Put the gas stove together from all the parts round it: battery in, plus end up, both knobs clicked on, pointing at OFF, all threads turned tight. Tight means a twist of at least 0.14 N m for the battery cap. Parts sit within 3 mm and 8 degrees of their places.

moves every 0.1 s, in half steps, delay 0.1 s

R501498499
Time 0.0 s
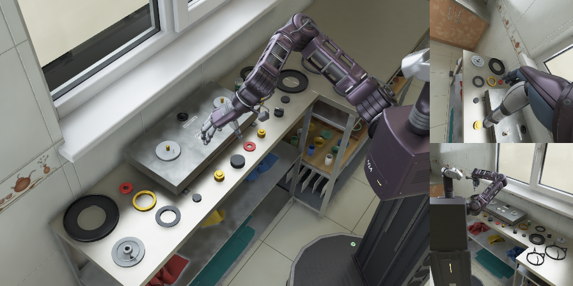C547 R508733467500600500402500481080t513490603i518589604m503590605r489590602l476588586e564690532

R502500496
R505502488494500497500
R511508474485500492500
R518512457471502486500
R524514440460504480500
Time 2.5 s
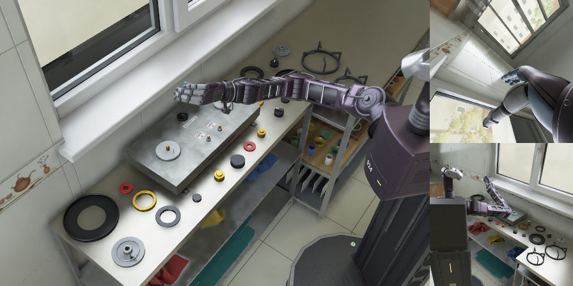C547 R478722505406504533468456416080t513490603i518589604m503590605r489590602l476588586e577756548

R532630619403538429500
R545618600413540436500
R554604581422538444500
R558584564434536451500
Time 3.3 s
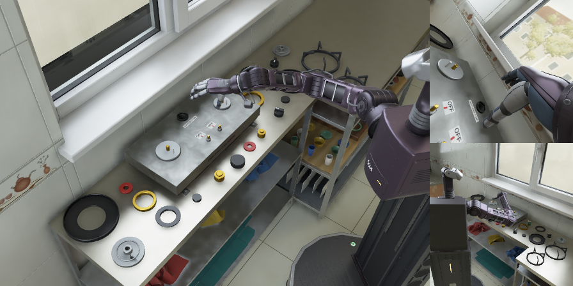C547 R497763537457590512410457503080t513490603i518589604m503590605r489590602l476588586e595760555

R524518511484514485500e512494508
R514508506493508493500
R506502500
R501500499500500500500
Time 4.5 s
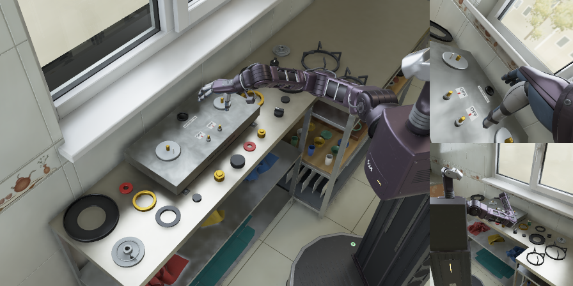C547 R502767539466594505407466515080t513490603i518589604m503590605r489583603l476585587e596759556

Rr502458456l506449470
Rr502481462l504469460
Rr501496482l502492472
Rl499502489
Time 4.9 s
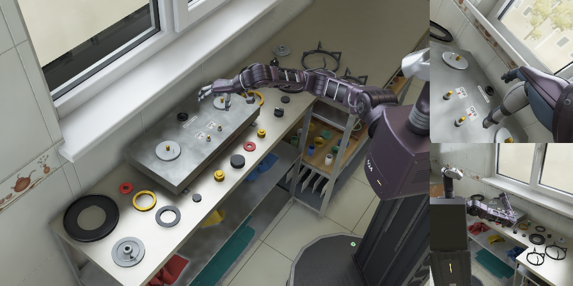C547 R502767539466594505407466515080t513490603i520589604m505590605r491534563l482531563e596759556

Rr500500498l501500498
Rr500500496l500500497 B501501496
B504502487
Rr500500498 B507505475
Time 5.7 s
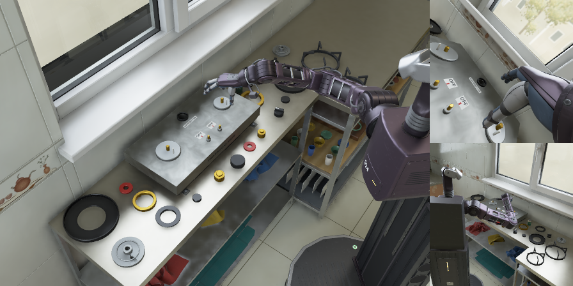C547 R508766551467594509410466526080t513489603i520589604m505590605r492534556l482533550e606759557

B521512429
B523513424
B524514421
B524514418
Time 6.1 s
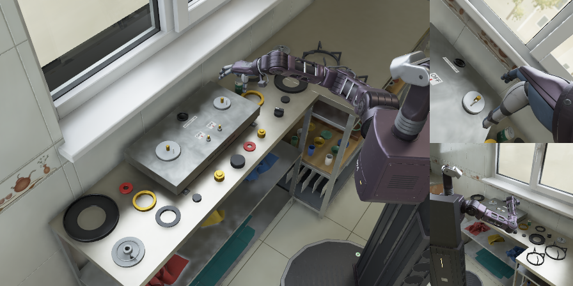C547 R523767571470594516417466544080t513489603i520589604m505590605r492534556l482533550e621759557

B524514416
B524514419
B524514421
B523513424
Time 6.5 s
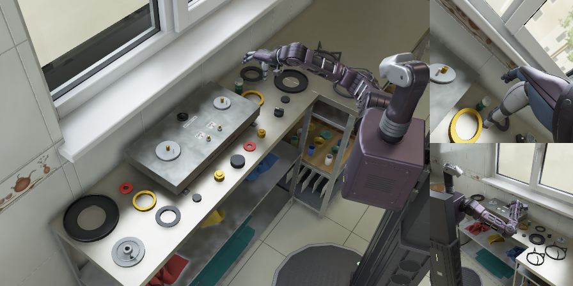C547 R545767589474594523430466562080t513489603i520589604m505590605r492534556l482533550e636759552

B520512430
B518511438
B516510445
B513508455
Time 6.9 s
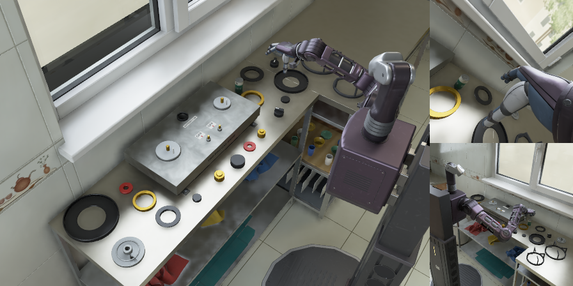C547 R566767600479594527443466575080t513489603i520589604m505590605r492534556l482533550e647759546

B510506464
B507504476
B504503487
hold
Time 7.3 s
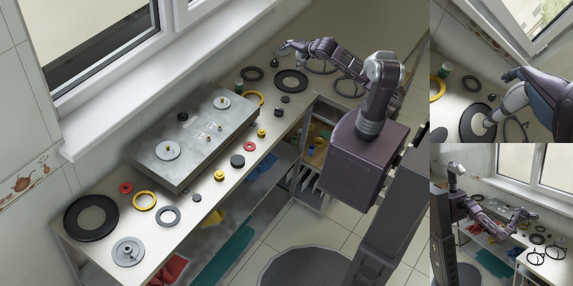C547 R577767604482594529450466580080t513489603i520589604m505590605r492534556l482533550e652759543

hold
hold
hold
R513522499t500506501i500492501m500493500
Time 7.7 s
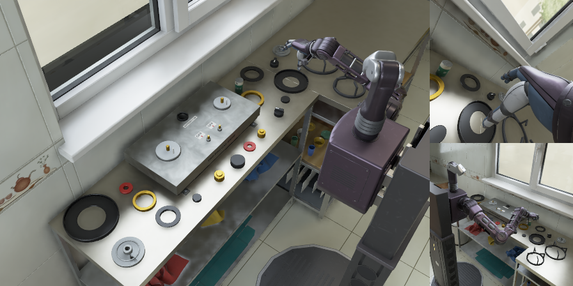C547 R577767603482594529450466580080t513489603i520589604m505590605r492534556l482533550e652759543

R527546500503500500500t500512501i500485501m500488500
R545576499506500503500t500512501m500488500
R555594499507500505500t500512500i500489500m500488500
R558606499507500505500t500512500i500488500m500488500
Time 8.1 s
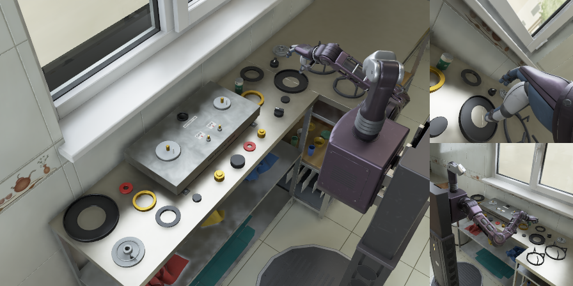C547 R583777604481593531451463579063t513501605i520575605m505578605r492534556l482533550e657767534

R550600501506502503500t500513500i500488500m500488500
R528580499504502502500t500513500i500488500m500488500
R511556498t500511500i500489500m500488500
R501530499t500510500i500495500m500489500
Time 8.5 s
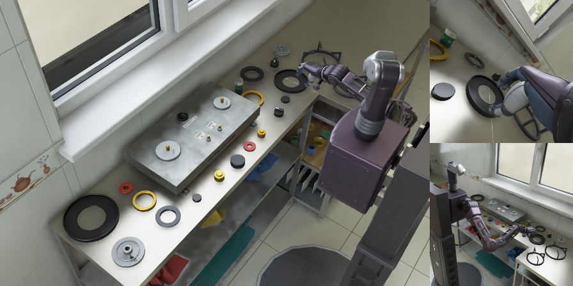C547 R591794604479592534452460578038t513513605i520563605m505565605r492534556l482533550e660773525

Rt500503500i500495500m500495500
Rt500503500m500496500
Rt500502499i500497499m500498499
Rt501513497i499494498m500493498r500500498l500500499
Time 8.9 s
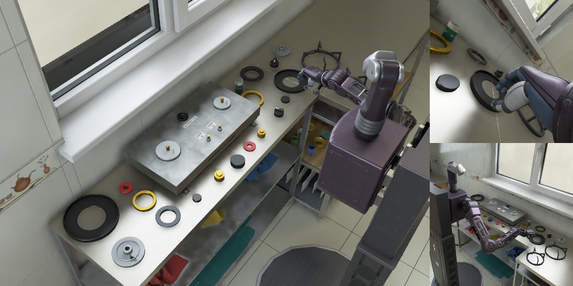C547 R592798604479591535452459578021t513521605i520555606m505555605r492534556l482533550e660775524

R499500499t500504499i500498499m500498499r500500499l501500500
Rt501510497i500495499m500495498r500500498l500501498
R499508499500498500500t499495501i501503501m500503501r500500501l500500501
R499516499
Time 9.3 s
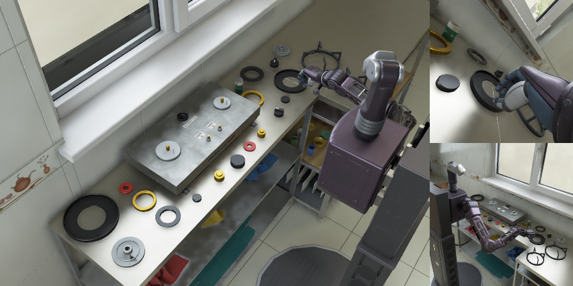C547 R592798604479591535452459578010t513529603i519551604m505551604r492534554l482533549e660775524

R499522499t499494502l500500501
R499522499
R499522499
R499520499
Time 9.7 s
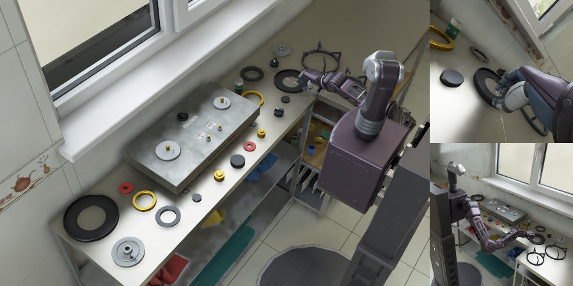C547 R592802604479591534451460577017t512524604i520554605m505554605r492534555l482533550e659776523

R499518499
R499514499
R499506499
hold
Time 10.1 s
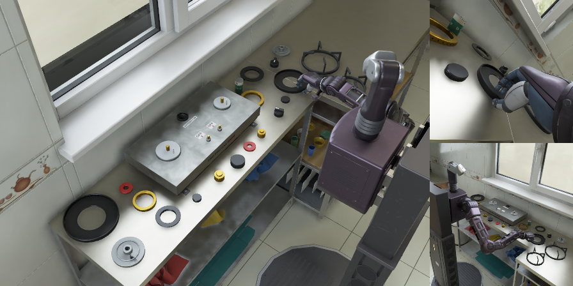C547 R592805604478591534451459577017t512525604i520554605m505554605r492534555l482533550e658777522

hold
R499502499t500504500i500496500m500496500
R499504499
Ri500496500m500495500
R499504501t500503500i500495500m500495500
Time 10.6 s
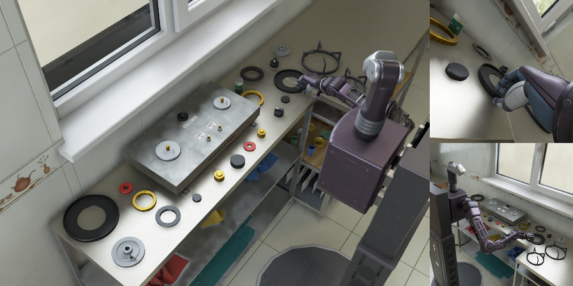C547 R592806604478591534451459577009t513529604i520551605m505551605r492534555l482533550e658778522

R499504501m500495500
R499504499t500502501i500495500m500495500
R499504499t500497501i500495500m500495500
Rt500498501i500497500m500499500
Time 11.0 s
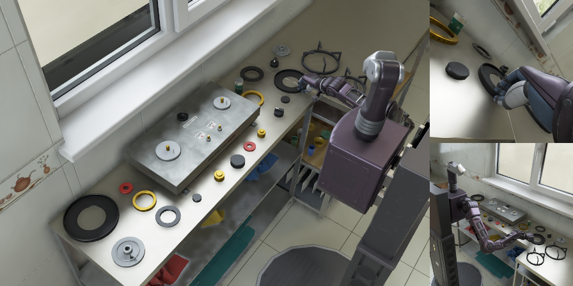C547 R592806604478591534451459577002t513532604i520547605m505546605r492534555l482533550e658778522

Rt502515494i498492496m499492495r500500499l500500499
Rt505531482i496484491m498485489r500500497l500500498
Rt507540470i494479487m498479485l501500498
Rt507538472l501501498
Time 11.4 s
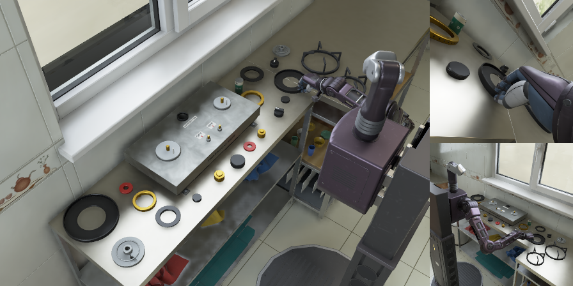C547 R592807604478591534451459577000t513534603i519545605m505544605r492534554l482533549e658778522

Ri497477487r500500498l501501498
Rt507535474m498479485r500500498
Rr500500498l500500498
hold
Rr500500498l500500498
hold
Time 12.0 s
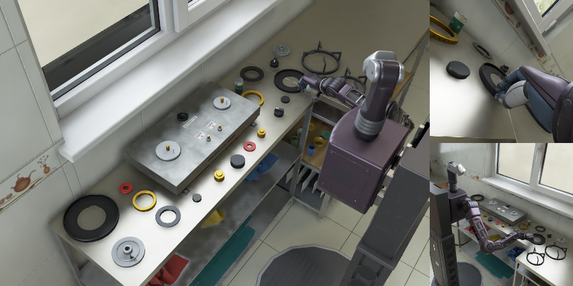C547 R592807604478591534451459577000t513536602i520545605m505545605r492534550l482534545e658778522

R497500497
Rr500501498l500501498
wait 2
R499476501
R499450501t506535475m498478485r499501499
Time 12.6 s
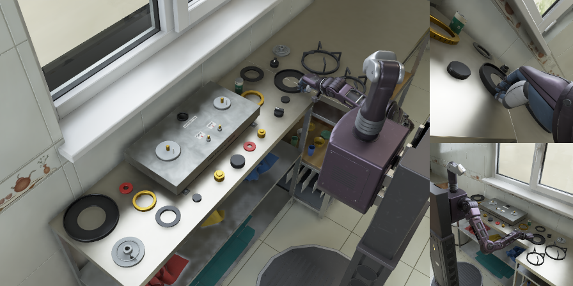C547 R592807604479591534451459577000t513536602i520545605m505545605r492534548l482535543e658778521

R499426501
R499420499
R499428499501500501500
R499446499
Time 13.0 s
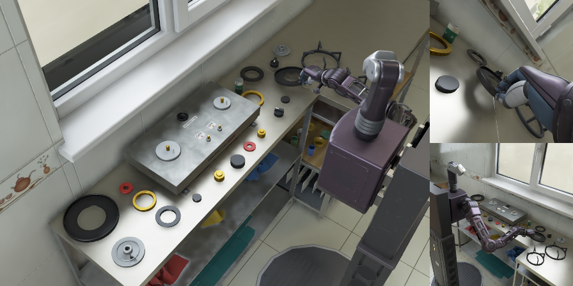C547 R592793604479592534451460578000t513537602i520545605m505545605r491535547l482535543e661772526

R499470499
hold
Rm498477483r500501500
hold
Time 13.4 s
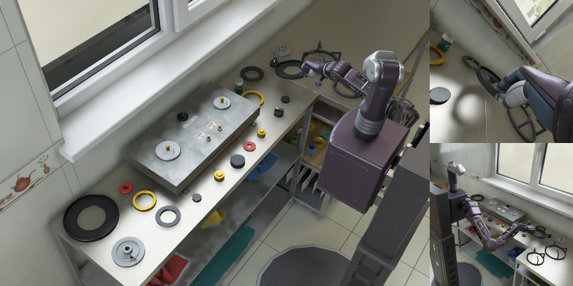C547 R592788604478591534452459578000t512537602i520545605m505545606r491535547l482535543e661771527

hold
R484494488503498500500
R466490477503496500500
R445482463500494500500t506534476
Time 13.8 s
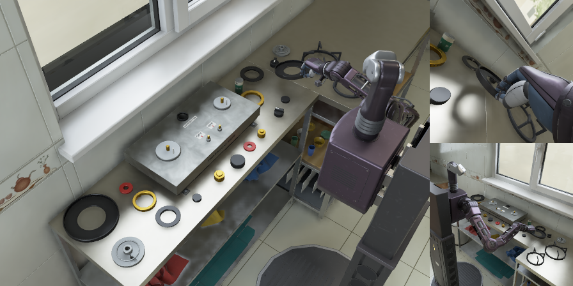C547 R590787603478591535451459577000t512537602i520545605m505545606r491536547l482535543e660772527

R433480456500494500500
R422476447500490500500
R416474443500488500500
R414472440501488501500
